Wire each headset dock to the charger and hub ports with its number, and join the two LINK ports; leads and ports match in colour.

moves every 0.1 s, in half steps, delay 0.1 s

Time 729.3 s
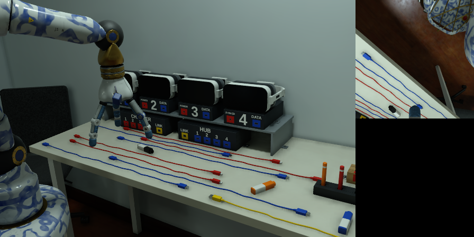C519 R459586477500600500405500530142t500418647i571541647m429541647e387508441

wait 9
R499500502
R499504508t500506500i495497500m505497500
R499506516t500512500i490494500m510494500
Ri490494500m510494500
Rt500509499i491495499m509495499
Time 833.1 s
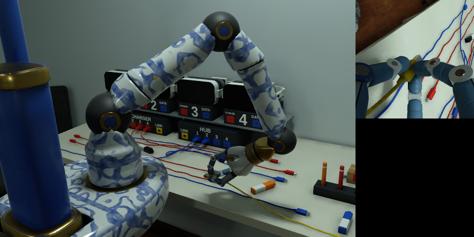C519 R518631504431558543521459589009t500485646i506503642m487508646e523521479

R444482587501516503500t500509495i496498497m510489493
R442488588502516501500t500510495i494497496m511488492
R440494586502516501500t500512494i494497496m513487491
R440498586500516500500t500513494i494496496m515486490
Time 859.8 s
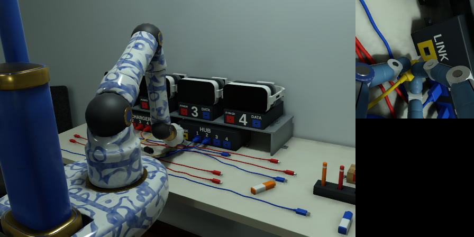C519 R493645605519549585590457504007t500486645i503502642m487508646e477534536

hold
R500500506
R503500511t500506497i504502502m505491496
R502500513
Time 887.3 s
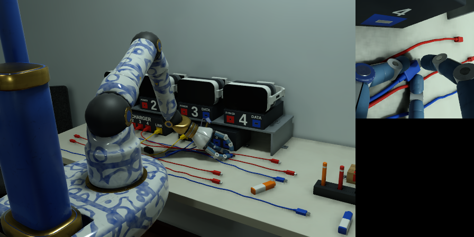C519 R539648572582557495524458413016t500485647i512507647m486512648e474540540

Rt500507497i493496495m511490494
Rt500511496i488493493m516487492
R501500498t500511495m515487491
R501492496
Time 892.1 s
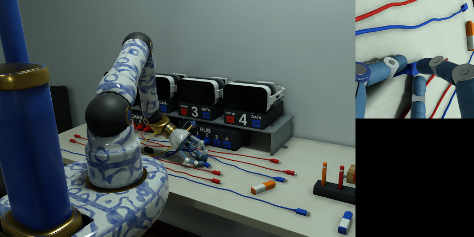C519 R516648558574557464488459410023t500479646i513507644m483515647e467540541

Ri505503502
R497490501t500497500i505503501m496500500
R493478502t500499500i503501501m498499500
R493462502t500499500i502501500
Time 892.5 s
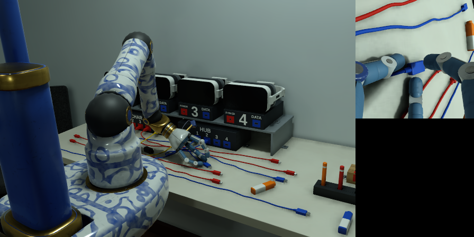C519 R515646558574557464488459410030t500477646i519511646m480512646e467538540

R497448501
R500444500
R500446500500500500500
R500464500
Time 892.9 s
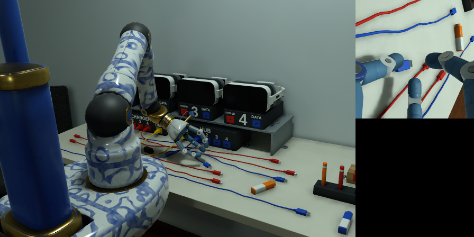C519 R514635559574557465489459410031t500477646i520512646m480512646e467529536

R500484500
hold
hold
hold
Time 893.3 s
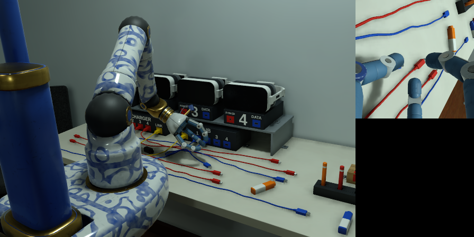C519 R514632559574557465488459410031t500477646i520512646m480512646e467528535

B500504500
B500509500
B500515500
B500520501
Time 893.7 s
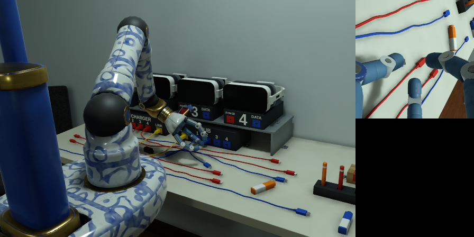C519 R511632561574557465488459410031t500477646i520512646m480512646e464528537

B500526501
B500531500
B499535500
B499539501
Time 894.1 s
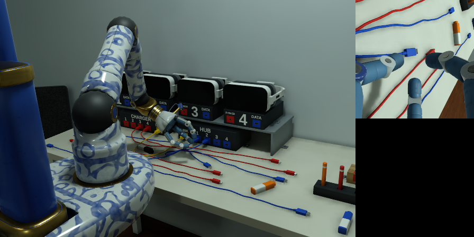C519 R501632568574557465489459410031t500477646i520512646m480512646e453528545

B500542501
B500545501
B500547501
B499550501
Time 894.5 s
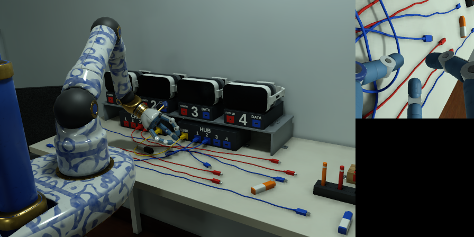C519 R484632580574557465489459410031t500477646i520512646m480512646e437528556

B499551501
B500550501
B500550501
B500549500
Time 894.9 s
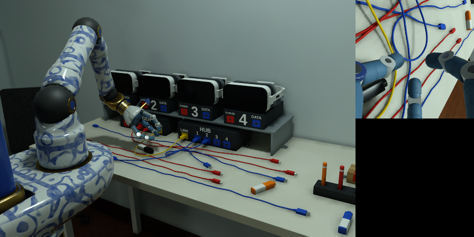C519 R466632593574557465489459409031t500477646i520512646m480512646e418528569

B499548501
B499546501
B500543501
B500540500
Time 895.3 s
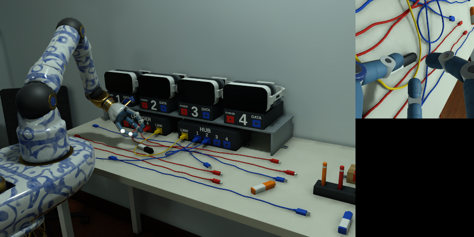C519 R449632604574557465489459409031t500477646i520512646m480512646e402528581

B500536500
B500532501
B500527501
B499522500
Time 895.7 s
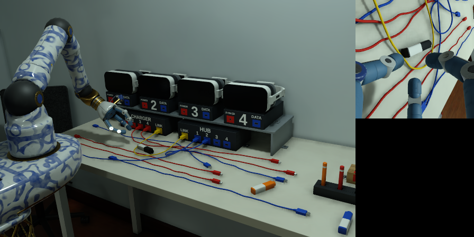C519 R437632613574557465489459409031t500477646i520512646m480512646e390528589

B499516500
B500511501
hold
hold
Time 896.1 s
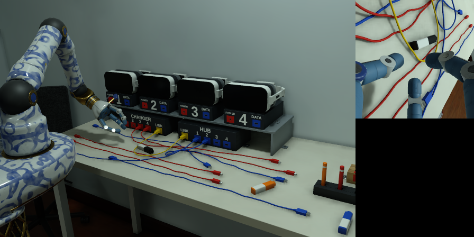C519 R432632616574557465490459409031t500477646i520512646m480512646e385528592

hold
hold
hold
R529492482500504500500t500498500i502501500m498501500
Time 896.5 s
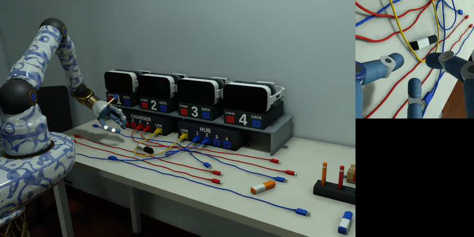C519 R432632615574557465490459409031t500477646i520512646m480512646e385528592

R559484462500508500500
R577482450500512500500
R587484446500516500500
R589488445500518500500
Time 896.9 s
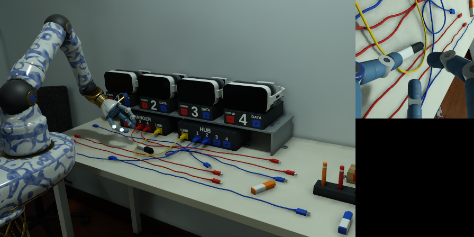C519 R448629606571557459482459411035t500475646i522513646m478513647e394524588

R590492443500518500500
R590496443500518500500
R592498444500518500500
R589500445500518500500
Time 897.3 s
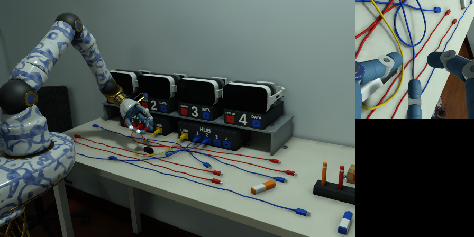C519 R468628593564557449469459414035t500475646i522513646m478513647e405524584

R590500443500518500500
R592500444501516498500
R592504444501516498500
R591514446500518500500
